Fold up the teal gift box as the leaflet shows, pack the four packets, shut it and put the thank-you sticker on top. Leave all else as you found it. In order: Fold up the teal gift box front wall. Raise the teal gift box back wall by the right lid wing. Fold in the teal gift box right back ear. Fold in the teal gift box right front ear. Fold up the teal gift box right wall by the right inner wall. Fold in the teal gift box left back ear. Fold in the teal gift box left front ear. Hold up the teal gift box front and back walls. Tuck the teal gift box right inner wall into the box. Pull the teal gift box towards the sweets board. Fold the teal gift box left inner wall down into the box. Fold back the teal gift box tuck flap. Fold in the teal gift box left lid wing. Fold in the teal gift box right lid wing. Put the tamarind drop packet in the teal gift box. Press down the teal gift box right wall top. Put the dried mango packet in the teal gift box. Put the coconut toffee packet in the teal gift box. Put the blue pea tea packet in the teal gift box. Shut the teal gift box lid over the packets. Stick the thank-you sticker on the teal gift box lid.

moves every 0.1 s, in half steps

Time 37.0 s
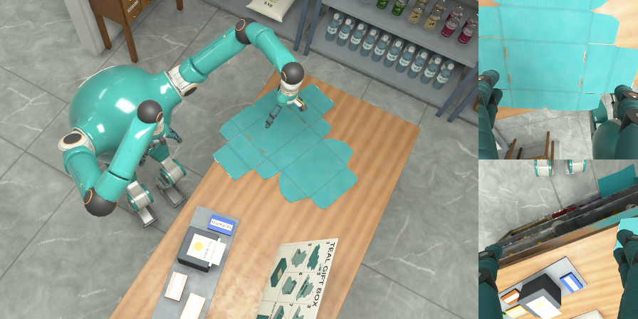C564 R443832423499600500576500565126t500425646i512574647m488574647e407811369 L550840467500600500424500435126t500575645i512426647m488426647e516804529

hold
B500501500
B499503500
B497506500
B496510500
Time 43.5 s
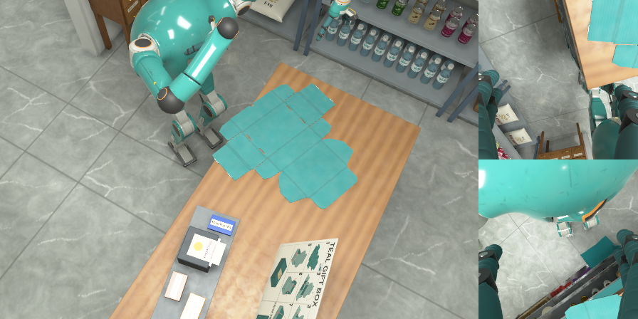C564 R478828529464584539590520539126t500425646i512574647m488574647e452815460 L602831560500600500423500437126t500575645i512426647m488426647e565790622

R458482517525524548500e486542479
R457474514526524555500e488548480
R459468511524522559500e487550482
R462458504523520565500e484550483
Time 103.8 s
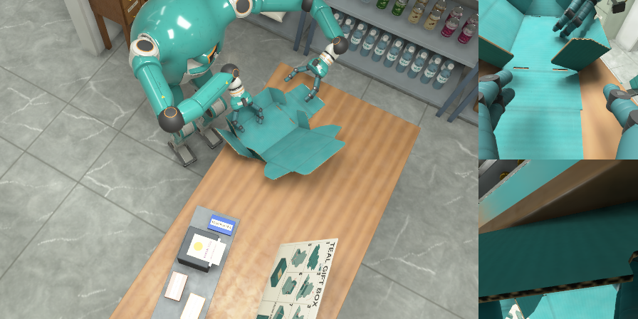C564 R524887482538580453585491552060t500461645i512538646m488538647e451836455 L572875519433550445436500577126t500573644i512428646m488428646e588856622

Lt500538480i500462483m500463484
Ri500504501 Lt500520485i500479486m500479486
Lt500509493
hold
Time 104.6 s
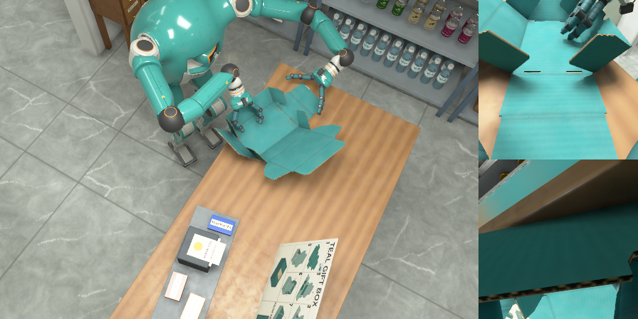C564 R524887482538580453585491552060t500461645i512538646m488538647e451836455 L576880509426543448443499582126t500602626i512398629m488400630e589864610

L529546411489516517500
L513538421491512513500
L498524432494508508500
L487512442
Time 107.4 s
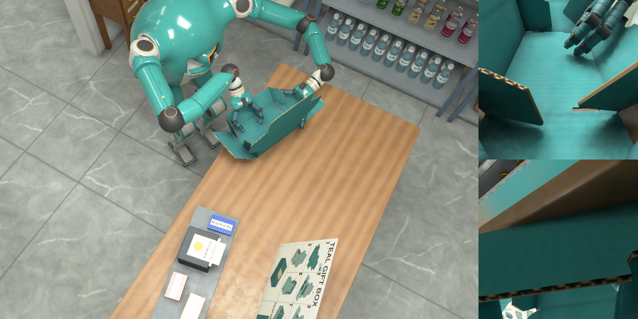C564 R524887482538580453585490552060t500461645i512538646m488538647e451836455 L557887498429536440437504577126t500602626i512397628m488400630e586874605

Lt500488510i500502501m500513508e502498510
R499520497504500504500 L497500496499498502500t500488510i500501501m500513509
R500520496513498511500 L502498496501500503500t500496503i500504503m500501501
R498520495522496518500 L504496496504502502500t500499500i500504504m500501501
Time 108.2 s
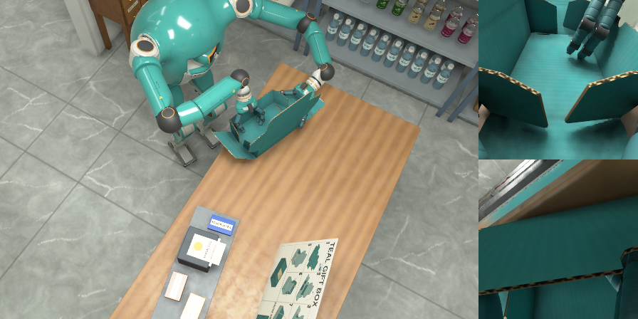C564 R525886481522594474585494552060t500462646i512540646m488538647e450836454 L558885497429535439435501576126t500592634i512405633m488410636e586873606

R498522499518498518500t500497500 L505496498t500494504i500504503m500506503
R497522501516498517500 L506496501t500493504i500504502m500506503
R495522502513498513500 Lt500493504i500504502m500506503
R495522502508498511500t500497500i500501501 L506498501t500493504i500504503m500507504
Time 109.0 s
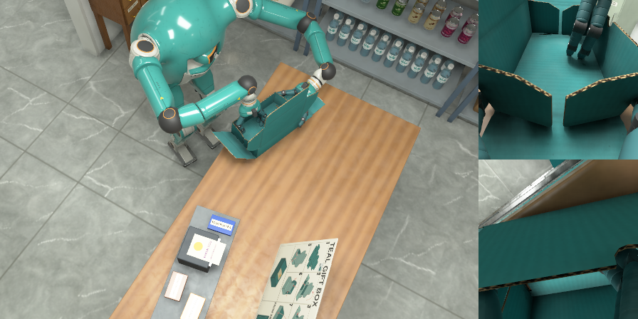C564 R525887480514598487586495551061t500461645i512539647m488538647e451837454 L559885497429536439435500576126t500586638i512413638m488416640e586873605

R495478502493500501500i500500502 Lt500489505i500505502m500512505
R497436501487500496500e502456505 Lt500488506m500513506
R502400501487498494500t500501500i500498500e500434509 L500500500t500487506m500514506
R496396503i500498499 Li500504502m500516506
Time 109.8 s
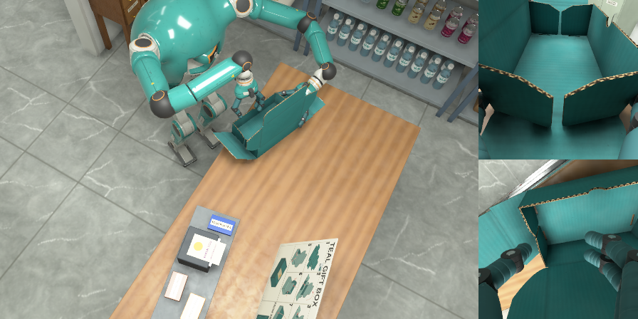C564 R519852476517597480585496552060t500461646i512538647m488538647e446816457 L559885497429536439435500576126t500584639i512415639m488417640e586872605

R437454437
R434462431503502499500 Lt500485507
R427478432514512498500 Lt500486506i500504502m500520508
R422486436525524495500 Lt500487506
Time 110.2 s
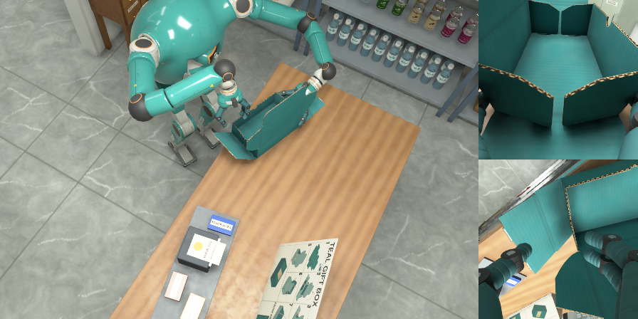C564 R504845462517597486588491546060t500461646i512538646m488538647e429815453 L559885497429536439435500576126t500585639i512415639m488417641e586873605

R428500448538536492500 Lt500488505i500502501m500518507
R433512460547546490500e411522495 Lt500489505
R435518465553550488500e410520502 Lt500490505i500501501
R436516468553550488500
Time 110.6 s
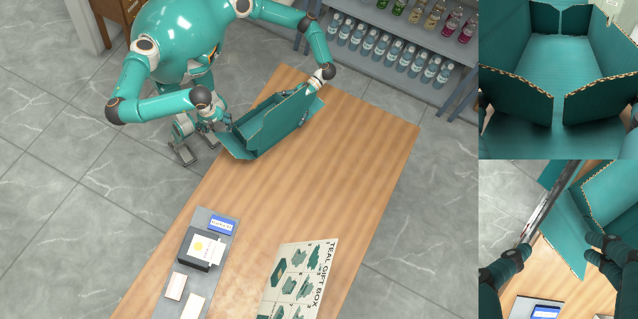C564 R492846454524597511596475513060t500461646i512538646m488538647e409820452 L559885497429536439435500576126t500585639i512415639m488417641e586873605

R435518469553548488500
R435520469555550489500
R437518470555550489500 Lt500490504
R436518472554550487500 Lt500491504i500501500
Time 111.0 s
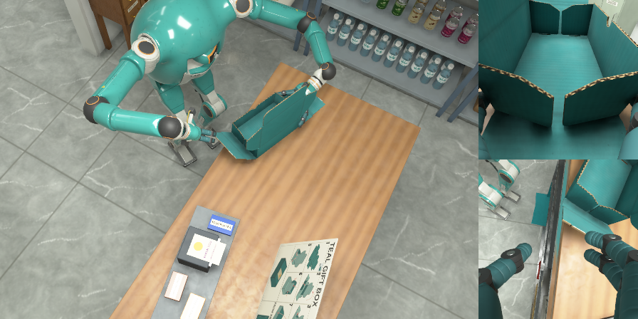C564 R476850446543581539588472461060t500461646i512538646m488538647e390824455 L559885497429536439435500576126t500585639i512415639m488417641e586872606

R436520472554548487500 Lt500492504i500499500m500517507
R436520472553548488500 Lt500490505i500501500m500519507
R437518475553550488500 Lt500487506i500503502m500520508
R440516477550548489500 Lt500489505i500510504m500517506
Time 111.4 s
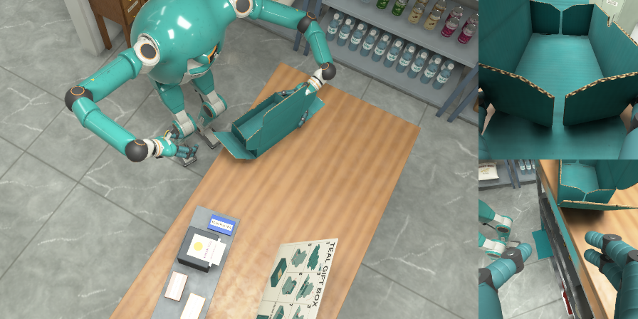C564 R464853441564562546567486427060t500461646i512538646m488538647e373823465 L559885497429536439435500576126t500586638i512415639m488418641e586872606

R463510484532528494500 Lt500490505i500509504m500516506
R487504494 Li500508504m500515506
R500502500501500498500
hold
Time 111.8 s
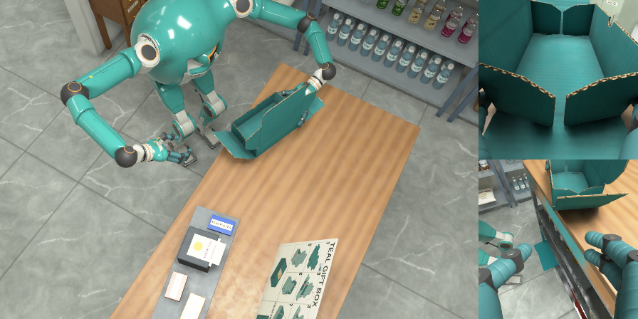C564 R460854438571553546557494418060t500461646i512538646m488538647e369822468 L559885497429536439435500576126t500587638i512418640m488419642e586872606

Li500508503m500512505
Lt500490505i500508504m500511505
Lm500510504
R501500503 L499500502t500491505
Li500509504m500509504
Lt500492504i500508503m500508503
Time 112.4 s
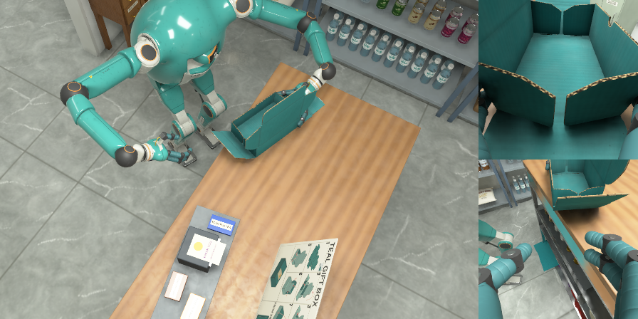C564 R460854439571553546557494418060t500461646i512538646m488538647e369822468 L559885497429536439435500576126t500587638i512418640m488418642e586872606

Lt500492504i500506503m500506503
Lt500493504i500504502m500505502
hold
R517506515508508506500 Lt500496502i500503501m500503501
R548520542522522518500 Lt500500499i500501500m500501500
R566530560530530524500 L500500500t500500499
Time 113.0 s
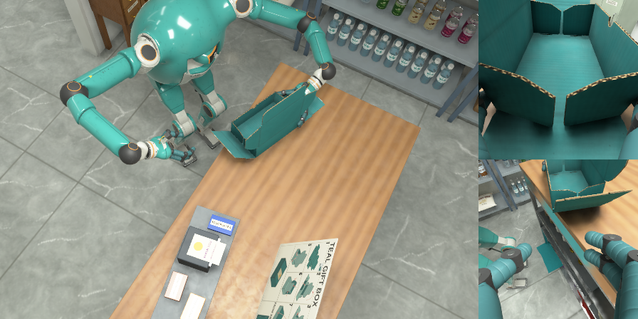C564 R464856443572554545551504414060t500461646i512538646m488538647e369822468 L559885497429536439435500576126t500588637i512417640m488417641e586873606

R568534561529530522500 Lt500500501m500501501
R559534552521522515500 Lt500498502i500496499m500499500
R548536542510512507500 Lt500491505i500501501m500504502
R541538534504504502500 Lt500487506i500506503m500508503
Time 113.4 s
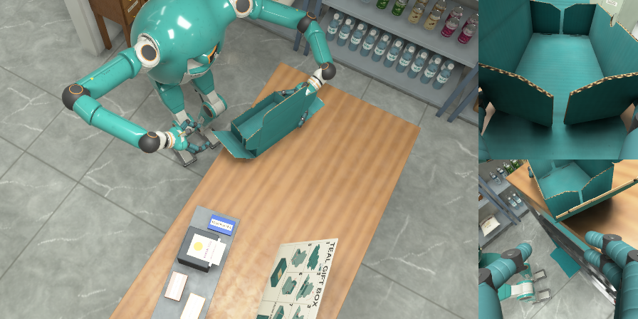C564 R477864454572555542535524409060t500461646i512538646m488538647e371824466 L559885497429536439435500576126t500589637i512414639m488416640e586872606

R537540530 Lt500492504i500505503m500506503
R529528523496496498500i500501500 Lt500496502i500505502
R513510513488490492500 Lt500497502i500504502
R508494506472474479500 Lt500498502i500503502
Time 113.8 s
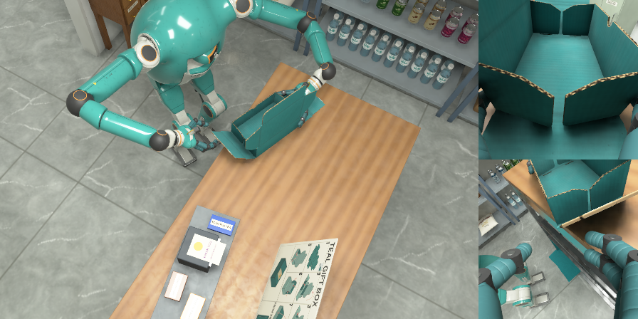C564 R483870459572555543537522410061t500461646i512538646m488538647e373827464 L559885497429536439435500576126t500586638i512416640m488417641e586872606

R512486504450454466500 Li500502501m500504502
R524482501437440457500t500499500m500501500 Lt500498501i500500501m500502501
R534480499433436455500e536520473 Lt500498501i500499500m500501501
R542482496437440457500e545524469 L500500500t500499500m500501500
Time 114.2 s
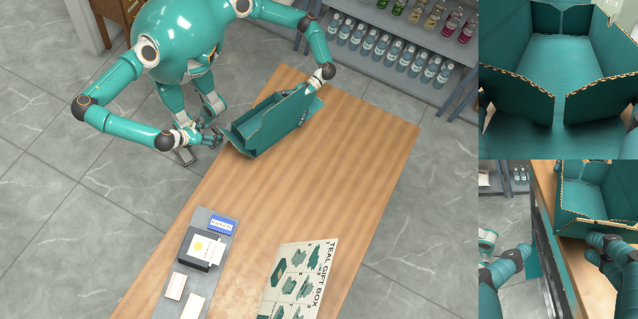C564 R488866460569554548569469434061t500460646i512539646m488538647e378830460 L559885497429536439435500576126t500588638i512415640m488416641e586873606

R547486496442444460500e547528470
R548490497448450465500t500499500i500501500m500501500e550526471 Lt500499500m500501500
R549492500456458471500e551522474 Lt500499501i500500499m500500501
R547494501462466477500i500503501 Lt500497502i500504501m500502501
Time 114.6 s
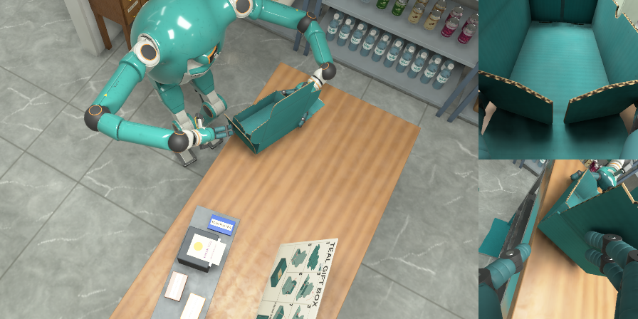C564 R498863460566555551572433481062t500460646i512537646m488539647e389836454 L559885497429536439435500576126t500590636i512413638m488415640e586873606

R543500504468470479500 Lt500494504i500507504m500505503
R534504504474476485500i500504501 Li500507504
R521504502480484490500 L498500499i500505503
R515504501481486493500i500503500m500501500 Lt500497502i500501501m500502501
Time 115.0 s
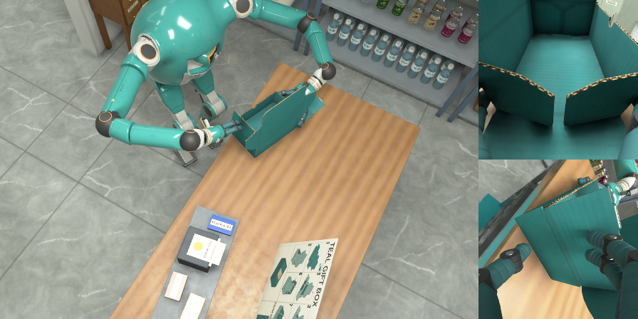C564 R505864460563558552564424509063t500459646i512540647m488539647e397839451 L559885497429536439435500576126t500588638i512416640m488417641e586873606

R515506501479486494500 Lt500498501m500501500
R517508502479484494500 Lt500499500i500500499
R518510500477482493500 Lm500501500
R518508500476482495500i500500499 Lt500499500i500500499
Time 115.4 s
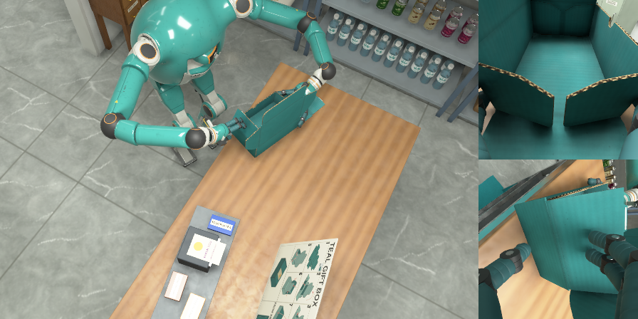C564 R508865461560562549558423526065t500459646i512542647m488540647e402840450 L559885497429536439435500576126t500588637i512415639m488416641e586873606

R519506503478484495500i500499500 Lt500498501i500501501m500502501
R519506507483488498500 Lt500495503i500504503m500505503
R519506512489494504500i500499500 Lt500491505i500508504m500508504
R520506514495498506500i500498500e524488496 Lt500489506i500510505m500510505
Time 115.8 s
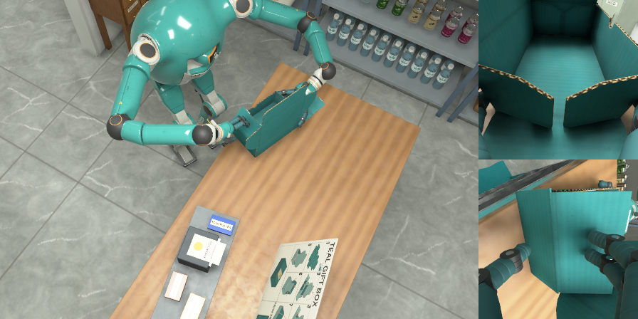C564 R512866462557568546553427543064t500459646i512541646m488538646e407840449 L559885497429536439435500576126t500587637i512416640m488417641e586873606

R521508517495500506500 Lt500491505i500508504m500508504
R521512517495500506500m500503500 Lt500493504i500504503m500506503
R519518516496500507500m500504500 Lt500495503i500503502m500504502
R513516513497502505500 Lt500497502i500502501m500503501
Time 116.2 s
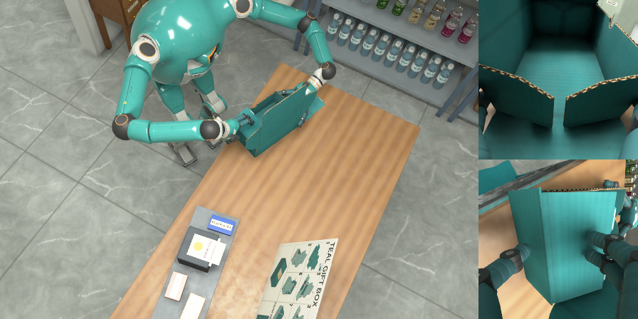C564 R516868465554572544555430546063t500459646i512540646m488539646e412839448 L559885497429536439435500576126t500587638i512415640m488417641e586873606

Lt500499501i500501500m500502501
Lm500501501
R500502500m500499500 Lt500499500i500501500m500501500
Li500499500m500501500
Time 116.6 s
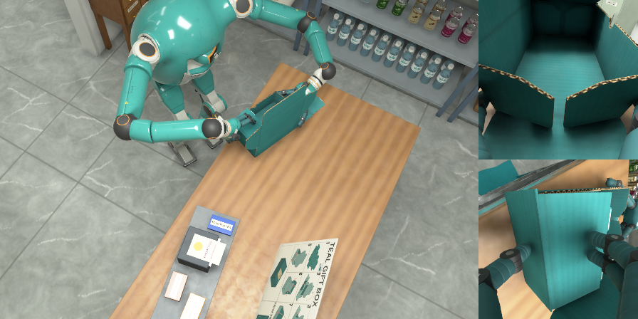C564 R517870466553573543557432546065t500459646i512540646m488541646e413839448 L559885497429536439435500576126t500589637i512415639m488416641e586873606

hold
R504506502499500502500 Lt500498501i500501501
R508516506 Lt500495503i500503501m500505502
R509522504494500508500t500505500i500495500m500495500 Lt500492505i500505503m500508504
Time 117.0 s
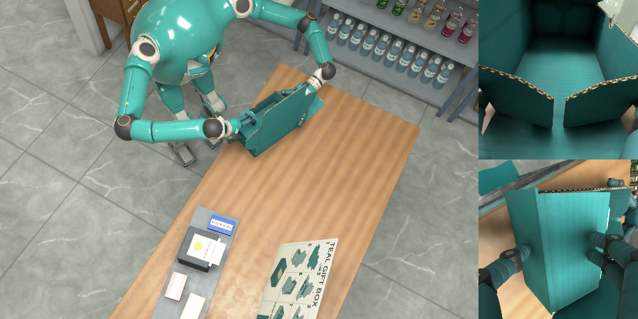C564 R518871466553574543557432546065t500459645i512540646m488541646e413839448 L559885497429536439435500576126t500588637i512414639m488416640e586873606

R500524500487500518500t500501500 Li500505502
R499522497478500527500t500505500i500496500m500496500
R499524497474500534500i500495500m500495500 Lt500495503i500503501m500505503
R501522498471500535500t500504499i500496500m500497500 Lt500497502i500500501m500503502
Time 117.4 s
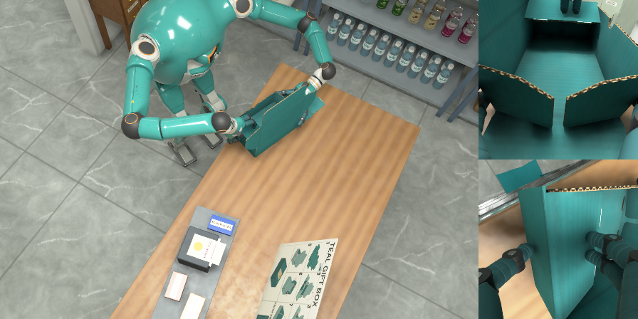C564 R518875466541585534566447553059t500462645i512539646m488539646e421836448 L559885497429536439435500576126t500587638i512416640m488417641e586873606

R501522498470500537500 Lt500498501i500499499m500502501
R501522498470500537500t500505499i500495500m500495500e566468511 Lt500499501
R501520498472500533500i500495500m500494500e563470514 Lm500502501
R497516496477500529500t500504500i500495500 Lt500499501i500499500
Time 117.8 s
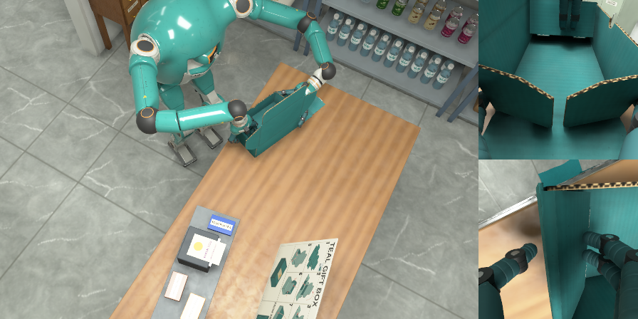C564 R517881466514598512576481562050t500468644i512534646m488534646e435830450 L559885497429536439435500576126t500589637i512414638m488416641e586872606

R493512492483500521500t500504500i500495500m500495500 Lm500501501
R491510491487500516500i500495500m500496500 Lt500499500
R492506494489500513500t500503500i500495500m500495500 Lm500501500
R495504497492500507500t500503500i500495500
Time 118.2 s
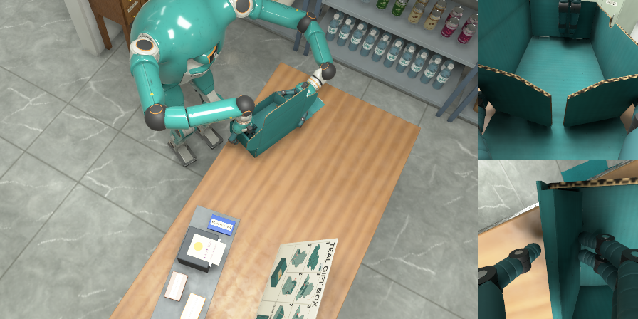C564 R516883464502600502578498563041t500472644i512530646m488530646e441828452 L559885497429536439435500576126t500589637i512412638m488415640e586872606

R498502499496500504500t500504500i500495500m500495500
R500500500499500502500t500505499i500494499m500495499 Lt500498501m500502501
R500500500t500506499i500494499m500494499 Lt500496502i500503501m500504502
R499500497502500496500t500506499i500493499m500493499 Lt500495503i500504502m500505503
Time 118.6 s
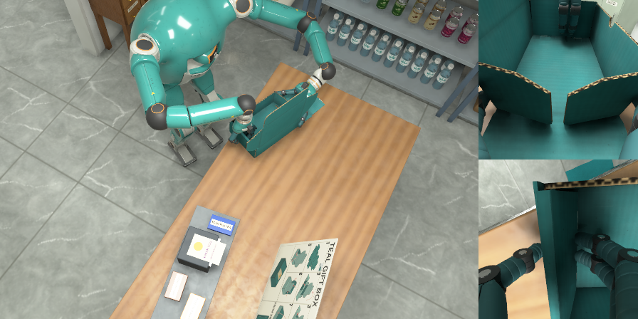C564 R515883464500600500578500563033t500476644i512526646m488526646e442828452 L559885497429536439435500576126t500589637i512412638m488415640e586872606

R498500499505500494500t500506499i500493499m500493499 Li500504502m500505503
R498498499510500489500t500506499i500492499m500493499 Lt500494503i500504502m500506503
R496498498513500484500t500506499i500492499m500492499 Lt500496503i500503502m500504502
R496498498513500484500t500506498i500492498m500492498 Lt500498501i500501500m500503501
